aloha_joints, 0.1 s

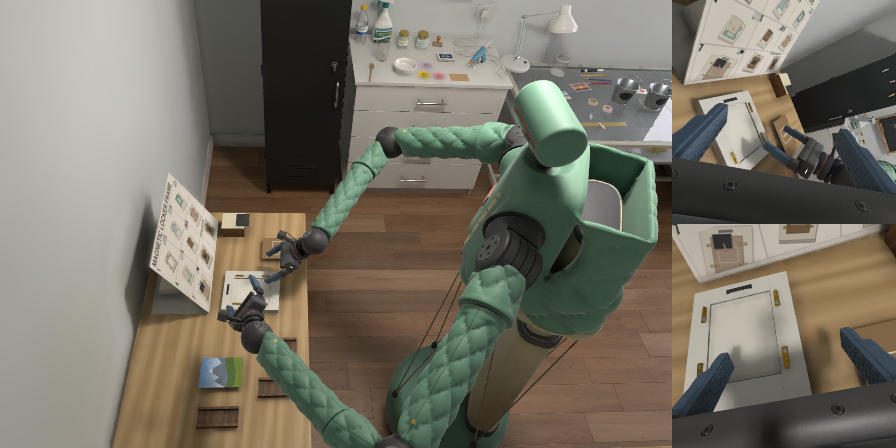R joints 61 20 -95 97 14 -59 -104, 788 143 72, 68 28 -67, 38 -93 0, 110. L joints 27 71 -45 107 -49 21 -20, 765 384 236, 61 -72 -32, -35 -62 70, 110. Torso joints 831. Camera 264 1205 1609, 18 -65 -74, -94 -34 7
[0.475, 1.232, -0.782, 1.859, -0.853, 0.364, -0.345, 1.00, 1.065, 0.354, -1.649, 1.691, 0.236, -1.038, -1.816, 1.00, 0.831]

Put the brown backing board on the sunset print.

[0.449, 1.218, -0.748, 1.833, -0.853, 0.435, -0.454, 1.00, 1.052, 0.449, -1.653, 1.761, 0.185, -0.999, -1.806, 1.00, 0.831]
